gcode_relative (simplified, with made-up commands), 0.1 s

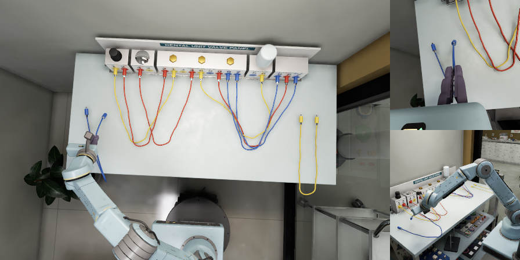R 539 425 145, 70 0 -71, -1 -100 -1, 3. Base. Camera 494 35 1264, 9 1 -100, 5 -100 0

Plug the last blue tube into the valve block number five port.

G91 G1 X-6.4 Y-0.2 Z-9.6 A0.0 B0.0 C0.0 S0.3
